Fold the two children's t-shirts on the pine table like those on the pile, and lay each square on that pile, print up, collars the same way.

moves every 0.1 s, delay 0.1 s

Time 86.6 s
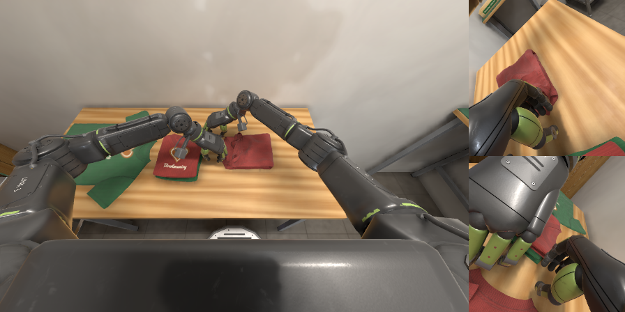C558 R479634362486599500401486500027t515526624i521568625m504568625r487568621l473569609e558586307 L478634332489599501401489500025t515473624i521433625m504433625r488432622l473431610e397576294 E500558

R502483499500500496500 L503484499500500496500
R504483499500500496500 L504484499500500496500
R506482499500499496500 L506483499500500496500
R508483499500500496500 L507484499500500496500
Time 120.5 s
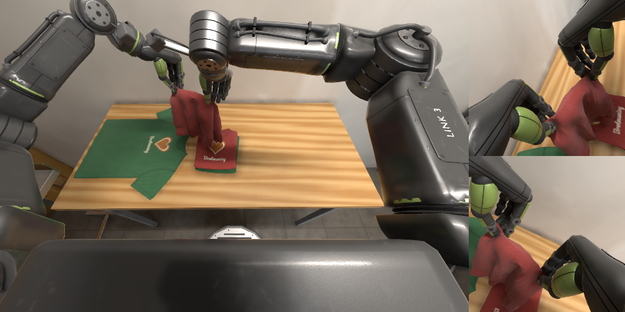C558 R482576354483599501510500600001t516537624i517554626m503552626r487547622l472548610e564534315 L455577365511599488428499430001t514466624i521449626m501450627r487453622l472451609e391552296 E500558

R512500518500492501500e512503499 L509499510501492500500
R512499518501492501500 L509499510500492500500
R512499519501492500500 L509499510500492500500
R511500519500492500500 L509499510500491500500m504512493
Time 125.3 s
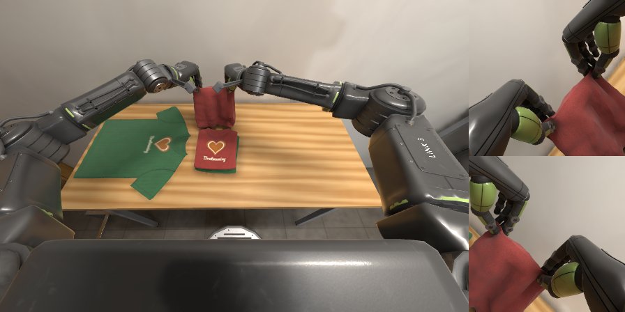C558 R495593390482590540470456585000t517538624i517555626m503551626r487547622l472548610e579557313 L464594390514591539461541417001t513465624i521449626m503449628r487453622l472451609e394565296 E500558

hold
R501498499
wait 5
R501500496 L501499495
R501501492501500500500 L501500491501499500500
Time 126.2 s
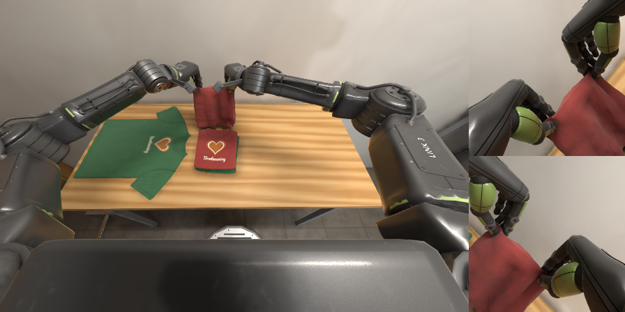C558 R495593390482590540470457585000t517538624i517555626m503551626r487547622l472548610e579556313 L464594390514591539461541417001t513465624i521449626m503449628r487453622l472451609e394565296 E500558

R501502487502499500500 L501502486502499500500
R501503483 L501503483502499500500
R501504482502499500500 L500505481502499500500
R501504482 L501504481e493503492
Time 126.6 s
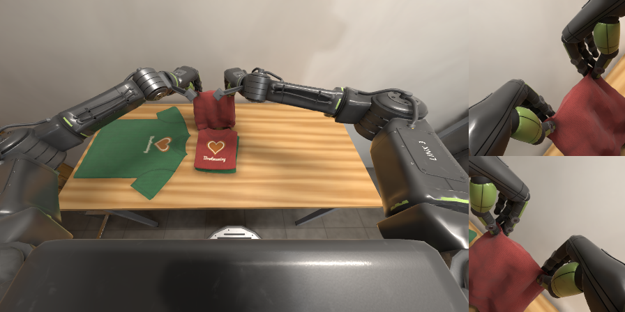C558 R495595385482589541469455584000t517538624i517555626m503551626r487547622l472548610e581559312 L464596384513590541463543418001t513465624i521449626m503449628r487453622l472451609e392567293 E500558

R501505482501499500500 L501505481501499501500
R501504482501500500500e506504497 L500504482502500501500
R500504481502500500500e505505497 L500505481
R500504481e504506497 L500504481501500500500
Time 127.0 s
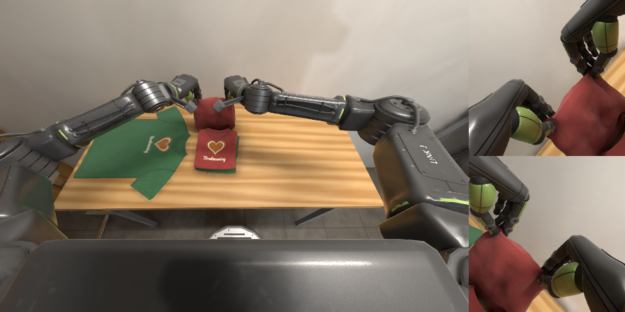C558 R495597377481588543468453582000t517538624i517555626m503551626r487547622l472548610e584561310 L464598377512589543463544419001t513465624i521449626m503449628r487453622l472451609e388569289 E500558

R500505481501500500500e504507497 L500505481
R501505481501500500500e504507497 L500505482501500500500
R501506481501500500500e504506497 L500506482502500500500
R501506482501500500500 L500506482
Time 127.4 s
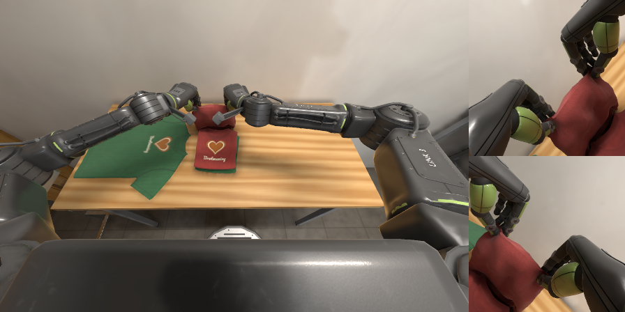C558 R495600369481587545468451581000t517538624i517555626m503551626r487547622l472548610e586565309 L464601368513589545463546419001t513465624i521449626m503449628r487453622l472451609e385572284 E500558

R500506483501500500500 L501506483501500500500
R500507483501500500500 L500507484501500500500
R501508484501500500500 L500508484501500500500
R501509484501500501500 L501509483501500500500
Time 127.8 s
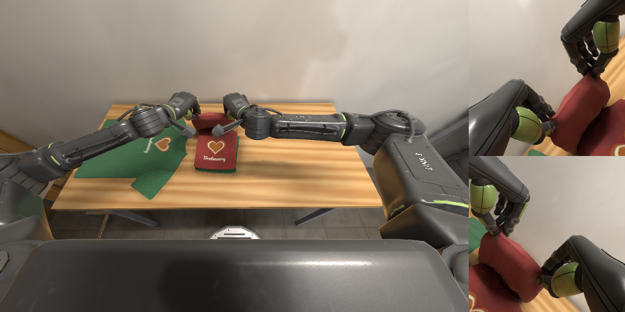C558 R494603363481587546468450581000t517538624i517555626m503551626r487547622l472548610e587567308 L464604362513588546463547420001t513465624i521449626m503449628r487453622l472451609e383574281 E500558

R501510484501500501500 L501510484501500500500
R502510484502500500500 L500511484501500500500
R501510484 L500511485501500500500
R501511485e500507497 L501511486501500500500
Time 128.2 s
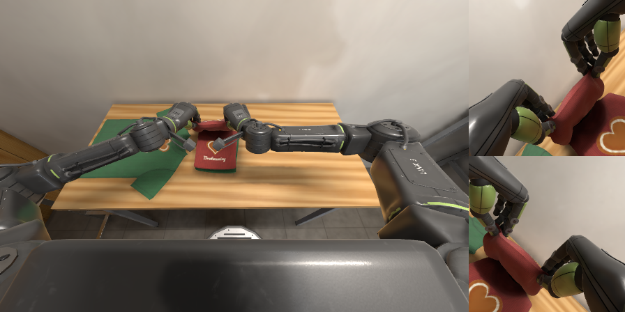C558 R494608356481586548468448579000t517538624i517555626m503551626r487547622l472548610e588574305 L464609355513587547463549421001t513465624i521449626m503449628r487453622l472451609e381578275 E500558

R501508489 L501508489
R501506493501500500500 L500505492
R501503496 L500502496
hold
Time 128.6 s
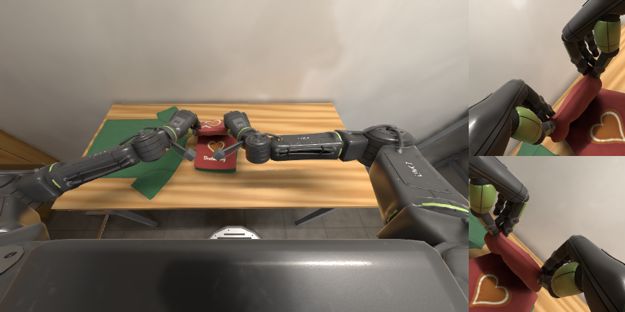C558 R494612353481585549468448579000t517538624i517555626m503551626r487547622l472548610e588576304 L464612352513587548463549421001t513465624i521449626m503449628r487453622l472451609e381579273 E500558

hold
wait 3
L501499498501500500500
hold
hold
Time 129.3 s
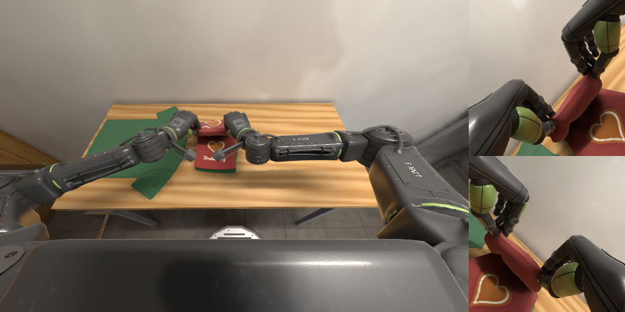C558 R494612353481585549468448579000t517538624i517555626m503551626r487547622l472548610e588576304 L464613352513587548463549421001t513465624i521449626m503449628r487453622l472451609e381580273 E500558

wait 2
R501499498 L500499499
R501500496 L500501497
R500502494 L500503495
R500506491 L501505491
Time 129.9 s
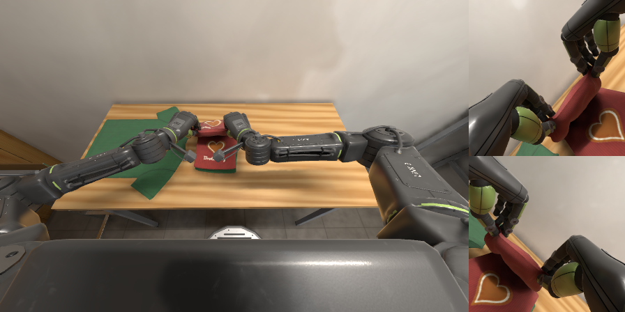C558 R494612352481585549468448579000t517538624i517555626m503551626r487547622l472548610e588576304 L464613351513587548463550421001t513465624i521449626m503449628r487453622l472451609e381580272 E500558

R500508488501500500500 L501507489501500501500
R501509487 L501509487
R501510487 L501510487501500500500
R501510486501500500500e499508497 L500510487e498503493
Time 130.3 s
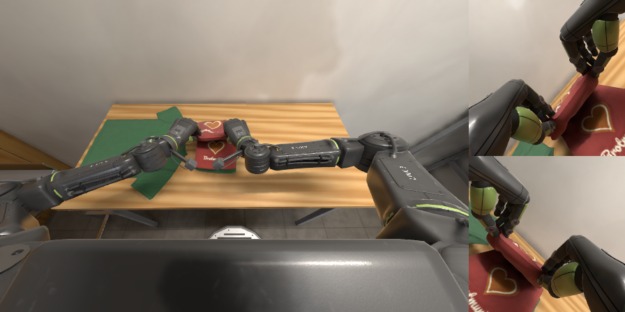C558 R494616347481585550468447579000t517538624i517555626m503551626r487547622l472548610e588581302 L464618346512586549463550422001t513465624i521449626m503449628r487453622l472451609e380582269 E500558

R500510486e498508497 L500510487501500500500e498502493
R500510487501501500500e498509496 L500510487
R501510487e498509496 L501510487501500500500
R501510487501500500500 L501511487
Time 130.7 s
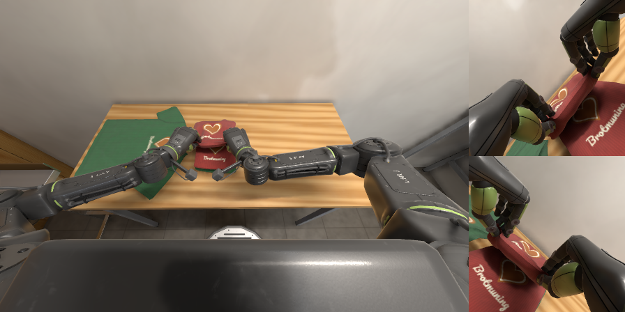C558 R494621342482584551469446578000t517538624i517555626m503551626r487547622l472548610e587584301 L464622341513585550463551423001t513465624i521449626m503449628r487453622l472451609e379584265 E500558

R501510487 L500511487502500500500
R500510487502500500500 L500510487
R501511487 L500510487
R501511487501500500500 L500511488501500500500
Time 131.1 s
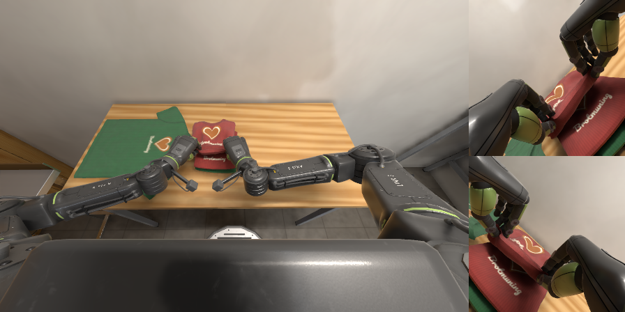C558 R494626337482583553468444577000t517538624i517555626m503551626r487547622l472548610e586589299 L463627336513585552463553423001t513465624i521449626m503449628r487453622l472451609e379586261 E500558

R501510488501500501500 L501511488
R500510488502500501500 L501511488502500500500
R501510489e498506496 L501510489
R501508491 L500508491
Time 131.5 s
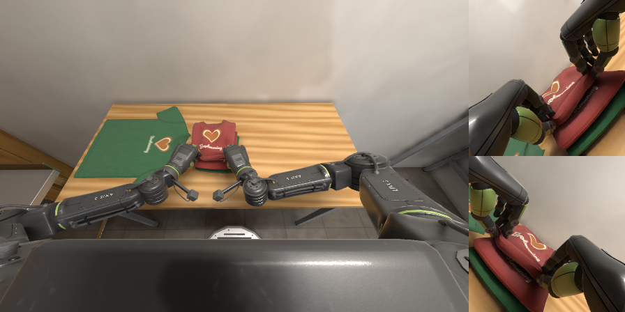C558 R494630333481582554469443576000t517538624i517555626m503551626r487547622l472548610e586592296 L463631332513583554463554425001t513465624i521449626m503449628r487453622l472451609e379588258 E500558

R501505494 L500505494
L500504496500500501500
hold
hold
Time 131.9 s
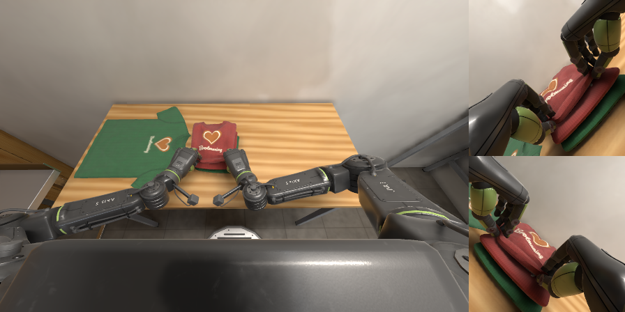C558 R494632331481582555469442575000t518538624i517555626m503552626r487547622l472548610e586593296 L463633330512583555463555425001t514465624i521448626m503449627r487453622l472451609e379589256 E500558

hold
hold
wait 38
R501499498 L500500499
R501497498 L500498499
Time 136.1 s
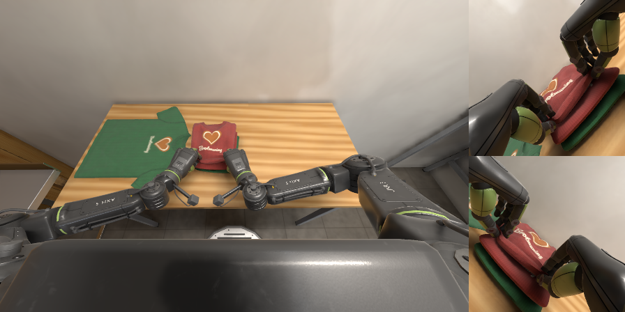C558 R494632331481582555469442575000t518538624i517555626m503552626r487547622l472548610e586593296 L463633330513583555463555425001t514465624i521448626m503449627r487453622l472451609e379589256 E500558

R502495498500501500500 L501496498500501500500
R502493497 L501494498
R502493496 L501494497500501500500
R502495496500501500500 L502495497500501500500
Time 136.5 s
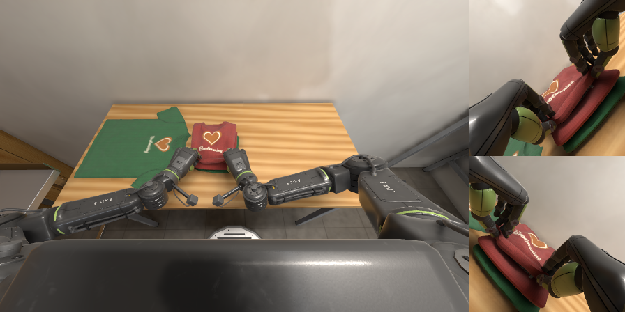C558 R494630330481582555469442576000t517538624i517555626m503552626r487547622l472548610e586593295 L464631330513583554462555426001t514465624i521448626m503449627r487453622l472451609e379588256 E500558

R502497496 L502497497500502500500
R502498495500502500500 L502498497
R503499495 L502499497500501500500
R502499494501502500500 L502499496500502500500
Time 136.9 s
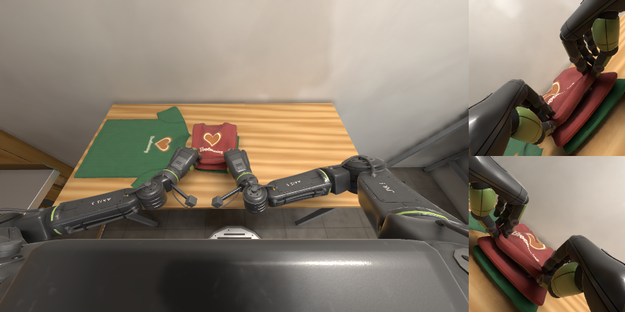C558 R495629328483582555471443577000t517538624i517555626m503552626r487547622l472548610e586594295 L464631329514583554460555426001t514465624i521448626m503449627r487453622l472451609e378587256 E500558

R503500493501502500500 L502500495
R503500492500502500500 L503500495500502500500
R503500494500502500500 L503500496500502500500
R502500495500502500500 L502500497500502501500
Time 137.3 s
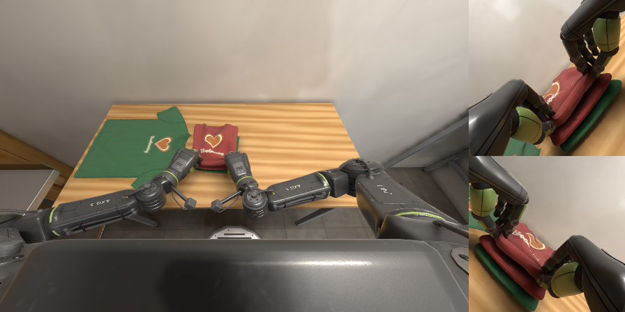C558 R495630326484582556473442577000t517538624i517555626m503552626r487547622l472548610e585596294 L465631327516583553458555427001t514465624i521448626m503449627r487453622l472451609e378587255 E500558

hold
hold
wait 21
Lt505470487
Rt501525489i502483493m501492496r500502500l499503500 Lt504474490i498516493m502509494r500497500l500497500
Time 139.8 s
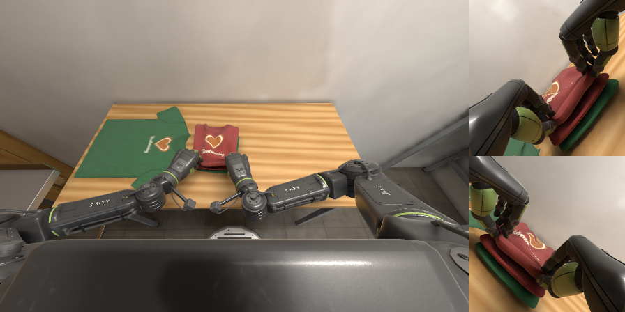C558 R496630325485582556474442577000t517538624i517555626m503552626r487547622l472548610e584597293 L465631327516583553457554428001t514465624i521448626m503449627r487453622l472451609e378587255 E500558

Rt499509496i503496498m501503498r500507500l498512501 Lt502490496i500500499m501497497r499490500l499490501
Rt498492500i503511500m501513500r500517500l499517501 Lt501506500i498487500m501489499r499481500l498481501
Rt497486500i503513500m501516499r499521501l501517500 Lt500511501i496483500m501486500r500478502l501482500
Rt497485501i502514499m500514499r500514500 Lt500514501i498484499m501487499r501487500l501488499
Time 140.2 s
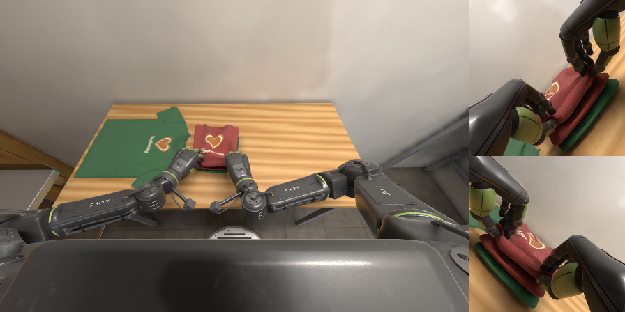C558 R496630325485582556474442577011t517535624i520560626m504560626r487559622l471562611e584597293 L465631327516583553457554428010t515466623i522441626m504441626r487439622l471437611e378587255 E500558

Rt499492500i501507499m500507499l501506499 Lt500508500i499492499m500492499l502494499
R501499499t500498500i501502499m500502500 Lt500502500
Ri500499500m500499501l500502499 Li500501500m500499500
hold
hold
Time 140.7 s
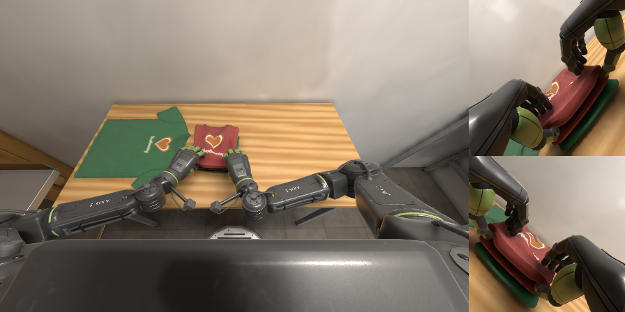C558 R496630325485582556474442577030t515524624i521569625m504569626r487569622l472571609e584597293 L465631327516583553457554428030t515476624i521431625m504431625r488430622l473428609e378587255 E500558

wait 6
R501498496e499498502 L500499497
R502498492 L500498493
R503497487 L500497487500500499500
R504496481 L499496482
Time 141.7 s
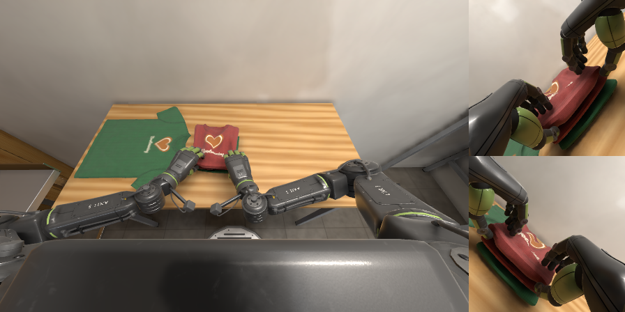C558 R496630322485582556474442577030t515524624i521569625m504569626r487569622l472571609e585597293 L465631324517583553457555428030t515476624i521431625m504431625r488430622l473428609e377586254 E500558

R505494481499500500500 L498494481499500500500
R506493486498500500500 L497493484498499500500
R506492491497500499500 L496492489498498501500
R507491493496501499500e503496503 L496492492497498501500
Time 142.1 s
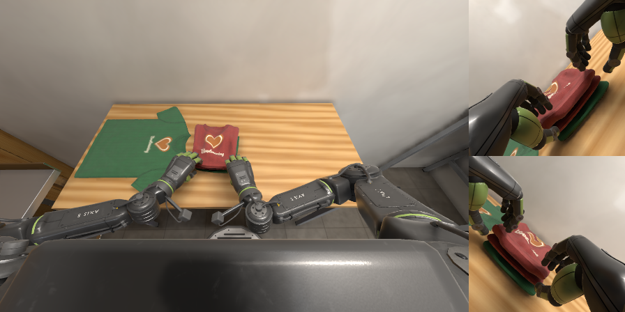C558 R498627316486583554474445579030t515524624i521569625m504569626r487569622l472571609e586598292 L463628318516584552459553426030t515476624i521431625m504431625r488430622l473428609e375583251 E500558

R508490494495501500500e503494504 L495490493496498501500
R509489495495501500500 L494489493496498501500
R509487495495501499500 L495489495497498501500
R510486496495501499500 L497493497498498501500
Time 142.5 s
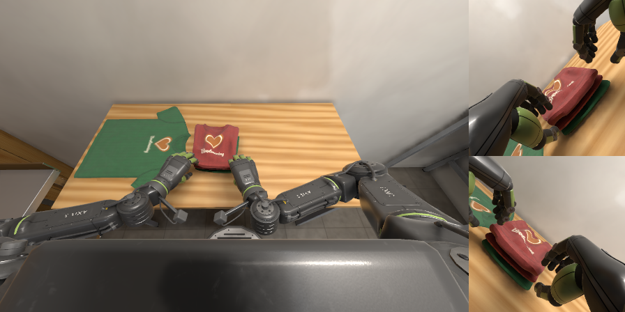C558 R501623314487587548475451583030t515524624i521569625m504569626r487569622l472571609e588596293 L461624315513587547460548422030t515476624i521431625m504431625r488430622l473428609e373579250 E500558

R508490497 L499497499
hold
hold
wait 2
R501499499499500500500 E502499
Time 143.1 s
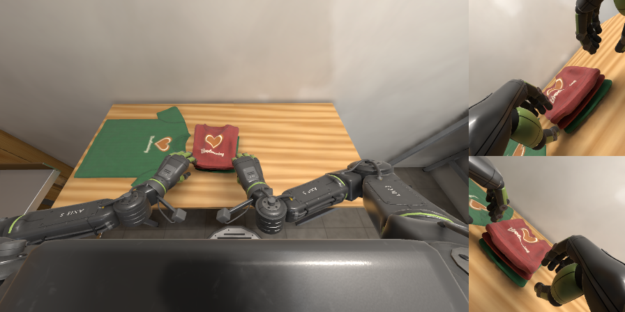C558 R503620313487588545475453585030t515524624i521569625m504569626r487569622l472571609e589595293 L460624315512588547461548421030t515476624i521431625m504431625r488430622l473428609e373578251 E500558

E518495
E545486
E579476
E610466
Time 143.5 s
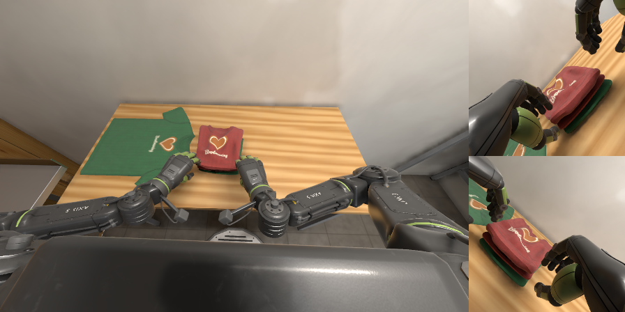C557 R509621312490589545480454587030t515524624i521569625m504569626r487569622l472571609e593595287 L466624317515588546456548424030t515476624i521431625m504431625r488430622l473428609e374579259 E504557

E633459
E644455
E644456
R500499499 E631460
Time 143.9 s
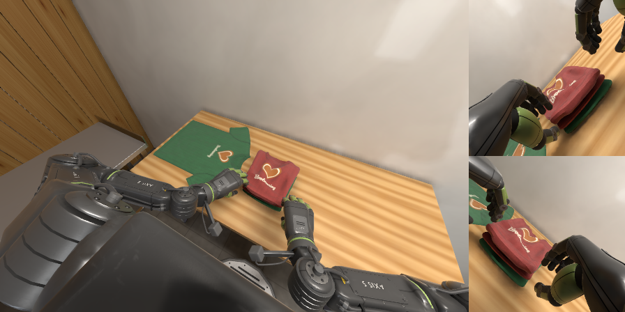C547 R546623295514589544526454585030t515524624i521569625m504569626r487569622l472571609e607598231 L511627321536588532424548456030t515476624i521431625m504431625r488430622l473428609e403581315 E533548

E606468
E571478
hold
hold
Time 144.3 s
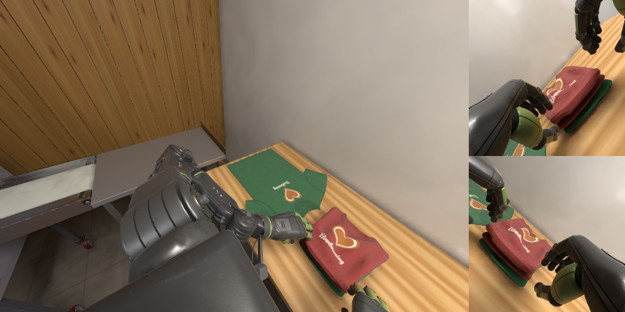C539 R571626263533589532563454562030t515524624i521569625m504569626r487569622l472571609e594601178 L553630302547588511412548497030t515476624i521431625m504431625r488430622l473428609e454584349 E562539

hold
hold
hold
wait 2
E493502
